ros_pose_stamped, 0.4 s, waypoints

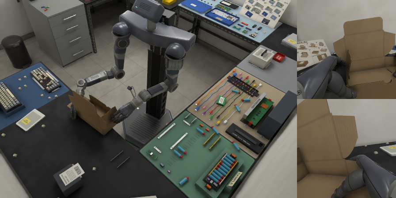R 553 -215 804, 32 79 -53, 94 -17 31, 96, tips 26 -15 121, 21 107 124, 4 105 125, -12 106 122, -28 104 102. L 471 20 866, 44 -50 -74, -89 -11 -45, 80, tips 15 1 125, 19 -95 125, 4 -93 125, -12 -89 122, -27 -91 108. Base. Camera 1137 667 2075, -57 -34 -75, -54 84 3
right_pose: {position: {x: 0.5534, y: -0.2153, z: 0.8044}, orientation: {x: -0.621, y: -0.614, z: -0.447, w: 0.192}}
right_gripper: {position: 0.0960}
right_thumb: {thumb_x: 0.0257, thumb_y: -0.0150, thumb_z: 0.1210}
right_index: {index_x: 0.0212, index_y: 0.1072, index_z: 0.1236}
right_middle: {middle_x: 0.0041, middle_y: 0.1054, middle_z: 0.1253}
right_ring: {ring_x: -0.0124, ring_y: 0.1060, ring_z: 0.1217}
right_little: {little_x: -0.0279, little_y: 0.1040, little_z: 0.1024}
left_pose: {position: {x: 0.4710, y: 0.0197, z: 0.8657}, orientation: {x: 0.655, y: -0.666, z: 0.357, w: 0.023}}
left_gripper: {position: 0.0800}
left_thumb: {thumb_x: 0.0153, thumb_y: 0.0011, thumb_z: 0.1245}
left_index: {index_x: 0.0188, index_y: -0.0951, index_z: 0.1250}
left_middle: {middle_x: 0.0040, middle_y: -0.0926, middle_z: 0.1252}
left_ring: {ring_x: -0.0122, ring_y: -0.0891, ring_z: 0.1218}
left_little: {little_x: -0.0274, little_y: -0.0915, little_z: 0.1084}
base: {forward: 0.0000, left: 0.0000, turn_left: 0.000}

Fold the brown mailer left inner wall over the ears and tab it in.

right_pose: {position: {x: 0.5525, y: -0.2062, z: 0.7915}, orientation: {x: -0.617, y: -0.618, z: -0.450, w: 0.190}}
right_gripper: {position: 0.0914}
right_thumb: {thumb_x: 0.0132, thumb_y: -0.0088, thumb_z: 0.1223}
right_index: {index_x: 0.0210, index_y: 0.1091, index_z: 0.1226}
right_middle: {middle_x: 0.0041, middle_y: 0.1050, middle_z: 0.1252}
right_ring: {ring_x: -0.0123, ring_y: 0.1061, ring_z: 0.1216}
right_little: {little_x: -0.0278, little_y: 0.1042, little_z: 0.1025}
left_pose: {position: {x: 0.4743, y: 0.0096, z: 0.8587}, orientation: {x: 0.617, y: -0.742, z: 0.263, w: -0.016}}
left_gripper: {position: 0.0789}
left_thumb: {thumb_x: 0.0151, thumb_y: -0.0001, thumb_z: 0.1247}
left_index: {index_x: 0.0205, index_y: -0.0947, index_z: 0.1252}
left_middle: {middle_x: 0.0040, middle_y: -0.0920, middle_z: 0.1252}
left_ring: {ring_x: -0.0123, ring_y: -0.0893, ring_z: 0.1218}
left_little: {little_x: -0.0275, little_y: -0.0923, little_z: 0.1081}
base: {forward: -0.0001, left: 0.0000, turn_left: 0.000}
